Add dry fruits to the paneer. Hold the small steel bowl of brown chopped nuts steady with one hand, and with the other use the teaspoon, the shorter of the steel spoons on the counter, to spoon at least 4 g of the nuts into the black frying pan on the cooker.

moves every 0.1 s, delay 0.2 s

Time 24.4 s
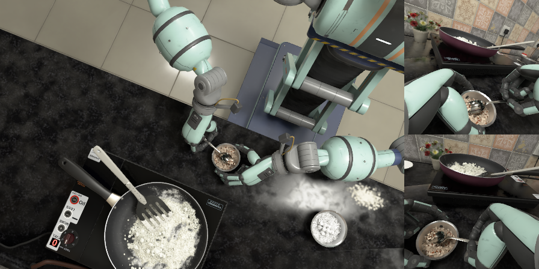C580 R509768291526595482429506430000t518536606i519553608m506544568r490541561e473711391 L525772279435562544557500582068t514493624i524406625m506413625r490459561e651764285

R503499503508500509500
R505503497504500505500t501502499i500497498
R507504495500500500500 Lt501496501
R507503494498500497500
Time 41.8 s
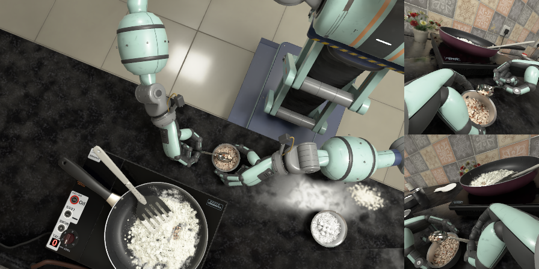C580 R504765283573566482469509405000t518536607i519553609m506543568r490541561e473705393 L525772279435562544557500582068t515493625i524406626m506413625r490459561e651764285

R497484505500514500500
R497487503499512500500
R498490502499511500500
R499492502499510501500
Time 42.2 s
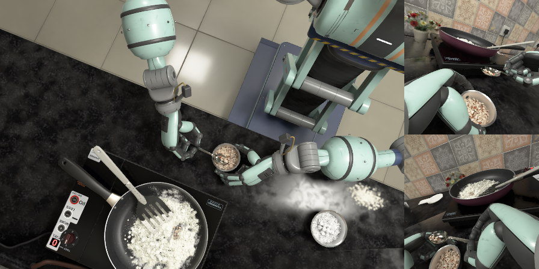C580 R502757284567566465448508415000t518536607i519553609m506543568r490541561e474694401 L525772279435562544557500582068t515493625i524406626m506413625r490459561e651764285

R499492501499511502500
R498492498498512502500
R496491495497513502500
R493490491497515503500
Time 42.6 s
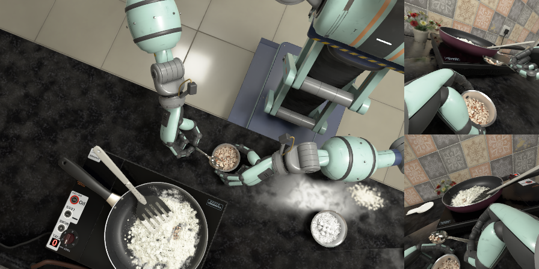C580 R501754284560566456436506423000t518536607i519553609m506543568r490541561e474692402 L525772279435562544557500582068t515493625i524406626m506413625r490459561e651764285

R491490487497517505500
R490490485497518505500 Lt502496500i499501500
R489491484498518505500
R488491483499518505500
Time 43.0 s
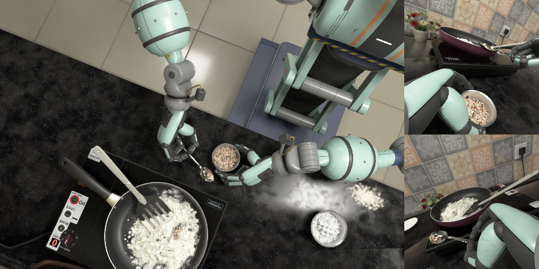C580 R496749277544567440420499440000t518536607i519553609m506543568r490541561e474694400 L525772279435562544557500582068t515493625i524406626m506413625r490459561e651764285

R486492481501518506500e495531461
R483493476503517506500 Lt499496500
R481493471503517506500
R479493469504517507500
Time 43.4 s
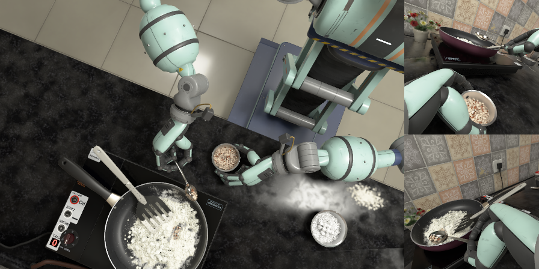C580 R489746269522569431408492463000t518536607i519553609m506543568r490541561e472703391 L525772279435562544557500582068t517493625i523406625m506413625r490459561e651764285

R480493469505516509500
R484494473506514510500
R489494479506513512500
R495494487505509515500
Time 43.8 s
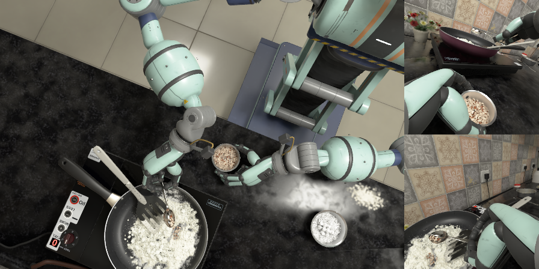C580 R480743255498575433403483484000t518536607i519553609m506543568r490541561e472714372 L525772279435562544557500583068t516493625i523406625m506413625r490459561e651764285

R499495492505504517500
R501496496506501518500e507503474
R502496497506498518500
R502496497505496517500
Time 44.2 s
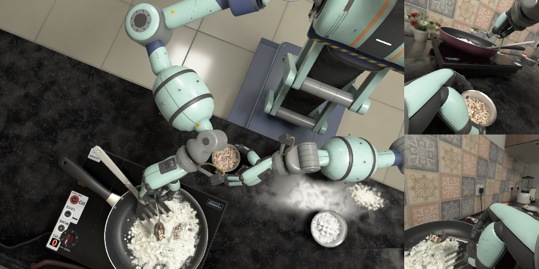C580 R477741249474577441407463492000t518536607i519553609m506543568r490541561e476719357 L525772279435562544557500582068t516493625i523406625m506413625r490459561e651764285

R502498498506494517500
R503497498506493516500
R502497498506493515500
R502497497506493515500 Lt499496500
